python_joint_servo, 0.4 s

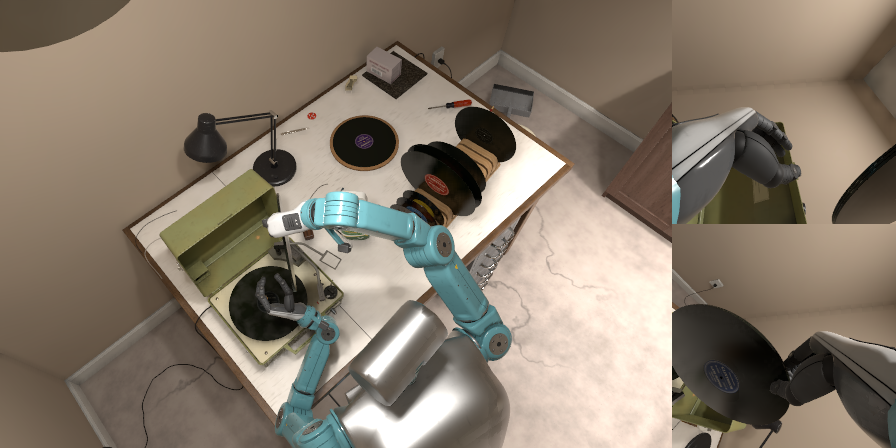R joints 146 -5 -61 46 86 -84 -26, 534 76 592, 62 -9 -78, 24 97 8, 0, tips 16 38 123, 20 53 125, 5 52 125. L joints 36 11 -47 116 94 75 4, 542 147 321, 73 -15 66, -28 -96 8, 24, tips 15 -27 124, 21 -66 125, 4 -66 125. Torso joints 198. Base. Camera -55 234 1609, 44 -22 -87, -52 -85 -5
right.servo_j([2.548, -0.092, -1.067, 0.796, 1.503, -1.466, -0.459])
right.gripper.move(0.000)
right.move_thumb(0.016, 0.038, 0.123)
right.move_index(0.020, 0.053, 0.125)
right.move_middle(0.005, 0.052, 0.125)
left.servo_j([0.631, 0.198, -0.816, 2.033, 1.636, 1.312, 0.067])
left.gripper.move(0.024)
left.move_thumb(0.015, -0.027, 0.124)
left.move_index(0.021, -0.066, 0.125)
left.move_middle(0.004, -0.066, 0.125)
torso.move(0.198)
base.move(0.000, 0.000, 0.000)

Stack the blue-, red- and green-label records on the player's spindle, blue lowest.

right.servo_j([2.549, -0.092, -1.066, 0.796, 1.503, -1.467, -0.458])
right.move_thumb(0.016, 0.067, 0.110)
right.move_index(0.019, 0.032, 0.114)
right.move_middle(0.005, 0.042, 0.119)
left.servo_j([0.631, 0.051, -0.920, 1.947, 1.518, 1.358, 0.045])
left.move_thumb(0.015, -0.028, 0.124)
